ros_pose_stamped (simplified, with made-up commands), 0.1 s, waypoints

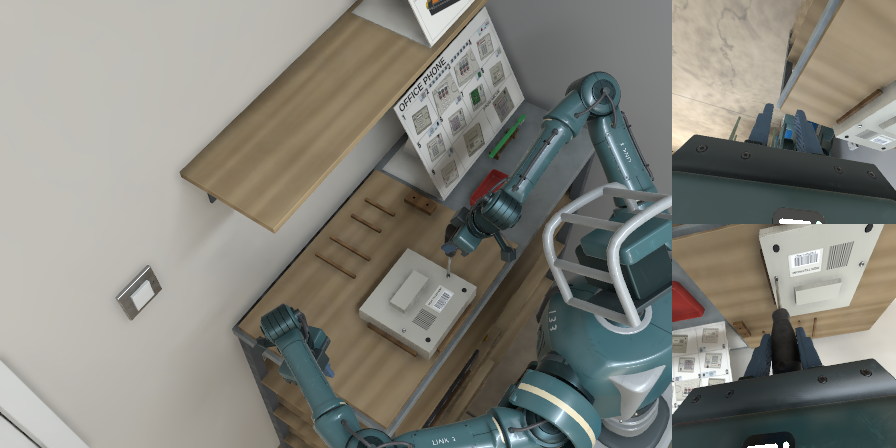R 401 -60 215, 47 2 -88, -5 100 -1, 33. L 461 336 149, -33 -6 -94, 16 -99 0, 30. Base. Camera -26 770 1639, 38 -42 -82, -81 -59 -8
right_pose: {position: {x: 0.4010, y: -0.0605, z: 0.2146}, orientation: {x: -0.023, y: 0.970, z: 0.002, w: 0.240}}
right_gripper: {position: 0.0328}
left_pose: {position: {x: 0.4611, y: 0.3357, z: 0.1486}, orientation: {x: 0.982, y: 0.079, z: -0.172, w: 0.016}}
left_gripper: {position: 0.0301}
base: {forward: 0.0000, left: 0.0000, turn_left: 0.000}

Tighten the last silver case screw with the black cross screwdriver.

right_pose: {position: {x: 0.4008, y: -0.0620, z: 0.2087}, orientation: {x: 0.166, y: 0.958, z: -0.044, w: 0.230}}
right_gripper: {position: 0.0000}
left_pose: {position: {x: 0.4617, y: 0.3350, z: 0.1481}, orientation: {x: 0.982, y: 0.079, z: -0.169, w: 0.016}}
base: {forward: -0.0003, left: -0.0001, turn_left: 0.001}
